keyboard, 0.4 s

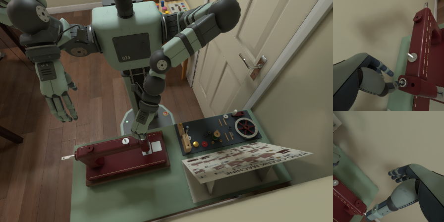R -248 371 262, 0 100 0, 24 0 -97, 81, tips 13 -10 103, 18 89 104, 3 90 105, -11 90 102. L -94 579 264, -1 100 -5, 45 5 89, 7, tips 13 -26 104, 13 -54 105, 5 -36 60, -8 -34 56. Base. Camera 849, 0 85 53, 100 0 0

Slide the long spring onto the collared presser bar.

L> r1 s1
